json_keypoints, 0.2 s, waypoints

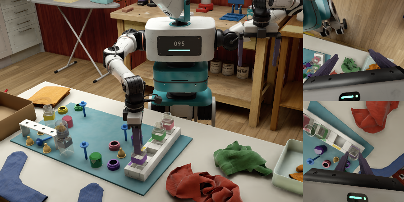R 630 -135 131, 0 0 -100, 100 6 0, 41. L 288 333 331, 0 0 -100, 0 100 0, 128. Base. Camera 1699 81 916, -87 -13 -48, -12 99 -5
{"right": {"points": [630.1, -134.5, 251.1, 599.9, -136.4, 131.1, 660.6, -132.7, 131.2]}, "left": {"points": [287.9, 333.1, 450.6, 287.9, 407.0, 330.6, 287.9, 259.0, 330.6]}, "base": [0.0, 0.0, 0.000]}

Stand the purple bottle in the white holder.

{"right": {"points": [630.2, -134.5, 251.1, 594.7, -136.8, 131.1, 665.9, -132.4, 131.2]}, "left": {"points": [287.9, 333.0, 450.7, 287.9, 407.0, 330.7, 287.9, 259.0, 330.7]}, "base": [-0.2, 0.0, 0.000]}
